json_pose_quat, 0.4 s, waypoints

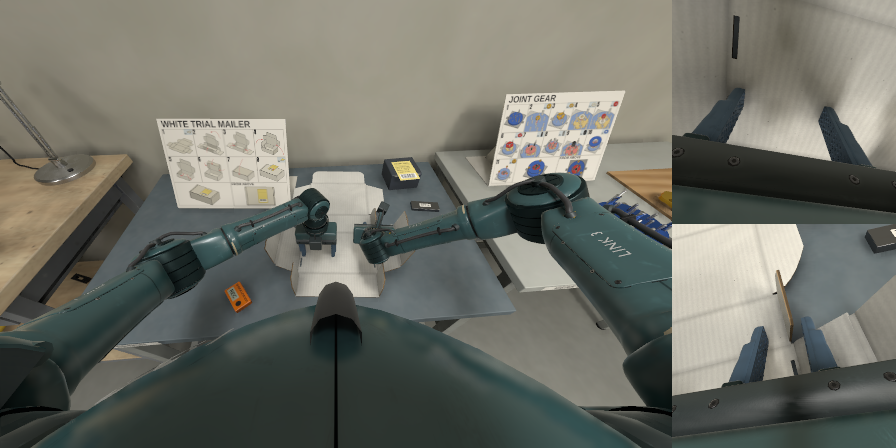R 565 -116 46, 80 -12 -58, -10 -99 6, 36. L 485 54 15, 0 0 -100, -2 -100 0, 79. Base. Head 0 50. Camera 104 0 601, 65 0 -76, 0 -100 0
{"right": {"position": [0.565, -0.116, 0.046], "rotation": [0.051, 0.890, -0.031, 0.453], "gripper": 0.036}, "left": {"position": [0.485, 0.054, 0.015], "rotation": [0.002, -1.000, 0.008, -0.001], "gripper": 0.079}, "base": [0.000, 0.000, 0.000], "head": [0.000, 0.872]}

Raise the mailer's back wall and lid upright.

{"right": {"position": [0.573, -0.117, 0.084], "rotation": [0.042, 0.919, 0.005, 0.391], "gripper": 0.060}, "left": {"position": [0.483, 0.055, 0.002], "rotation": [0.016, -1.000, 0.007, 0.002], "gripper": 0.080}}
